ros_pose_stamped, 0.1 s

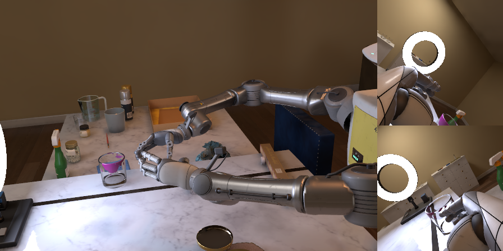R 792 -249 1018, 47 80 -38, 87 -49 5, 104, tips 9 -10 133, 25 112 135, 7 112 136, -11 113 132. L 767 -1 1130, 9 -98 -16, -98 -6 -20, 104, tips 9 10 133, 25 -112 135, 6 -113 135, -11 -113 131. Camera 835 961 1619, -13 -92 -38, -98 17 -5
right_pose: {position: {x: 0.7922, y: -0.2488, z: 1.0184}, orientation: {x: -0.708, y: -0.432, z: -0.492, w: 0.264}}
right_gripper: {position: 0.1037}
right_thumb: {thumb_x: 0.0088, thumb_y: -0.0100, thumb_z: 0.1330}
right_index: {index_x: 0.0254, index_y: 0.1119, index_z: 0.1350}
right_middle: {middle_x: 0.0071, middle_y: 0.1119, middle_z: 0.1358}
right_ring: {ring_x: -0.0114, ring_y: 0.1132, ring_z: 0.1317}
left_pose: {position: {x: 0.7670, y: -0.0015, z: 1.1298}, orientation: {x: 0.510, y: -0.567, z: 0.520, w: 0.386}}
left_gripper: {position: 0.1037}
left_thumb: {thumb_x: 0.0088, thumb_y: 0.0100, thumb_z: 0.1331}
left_index: {index_x: 0.0249, index_y: -0.1124, index_z: 0.1349}
left_middle: {middle_x: 0.0065, middle_y: -0.1127, middle_z: 0.1353}
left_ring: {ring_x: -0.0114, ring_y: -0.1132, ring_z: 0.1313}

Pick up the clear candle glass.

right_pose: {position: {x: 0.8283, y: -0.2854, z: 1.0130}, orientation: {x: -0.734, y: -0.363, z: -0.513, w: 0.257}}
right_thumb: {thumb_x: 0.0093, thumb_y: -0.0096, thumb_z: 0.1336}
right_index: {index_x: 0.0253, index_y: 0.1114, index_z: 0.1354}
right_middle: {middle_x: 0.0071, middle_y: 0.1121, middle_z: 0.1358}
right_ring: {ring_x: -0.0113, ring_y: 0.1129, ring_z: 0.1317}
left_pose: {position: {x: 0.7636, y: 0.0113, z: 1.1106}, orientation: {x: 0.489, y: -0.596, z: 0.487, w: 0.411}}
left_thumb: {thumb_x: 0.0088, thumb_y: 0.0099, thumb_z: 0.1331}
left_index: {index_x: 0.0249, index_y: -0.1125, index_z: 0.1348}
left_middle: {middle_x: 0.0065, middle_y: -0.1125, middle_z: 0.1353}
